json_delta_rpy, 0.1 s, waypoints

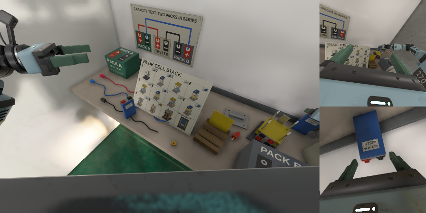R 440 -767 135, 59 -58 -57, 71 71 1, 93. L 455 192 455, 32 -94 -7, -92 -33 23, 110. Base. Camera 96 -3 635, 66 -2 -75, -4 -100 0

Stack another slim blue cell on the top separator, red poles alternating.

{"right": {"position": {"x": 4.9, "y": -0.8, "z": -5.0}, "rotation": {"roll": 0.4, "pitch": 0.6, "yaw": 0.1}, "grip": 0.54}, "left": {"position": {"x": -0.4, "y": -0.6, "z": 0.6}, "rotation": {"roll": 0.2, "pitch": 0.0, "yaw": -0.3}}}
